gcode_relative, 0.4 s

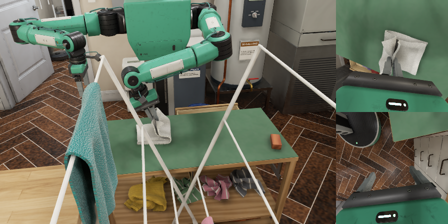R 392 -362 1008, 0 -1 -100, 100 -2 0, 100. L 557 -65 921, 0 36 -93, -1 -93 -36, 7. Base. Camera 1498 -81 1531, -85 7 -53, 10 99 -4

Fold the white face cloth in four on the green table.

T1 G91 G1 X0.1 Y-0.3 Z-0.1
T2 G91 G1 X-0.6 Y-23.2 Z-15.9 A3.8 B0.2 C-0.4 S7.8
